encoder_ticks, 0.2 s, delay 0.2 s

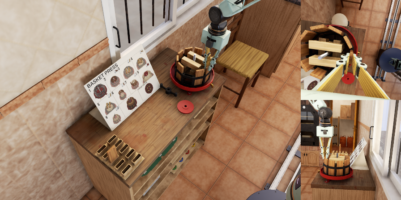R joints 15 42 97 0 41 76, 812 -204 1034, 0 0 -100, -100 1 0, 11. Torso joints 216. Camera 375 819 2051, 41 -47 -78, -77 -64 -1
2215,2524,3156,2049,2513,2908,11,216

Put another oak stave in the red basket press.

2215,2521,3155,2049,2516,2903,26,216
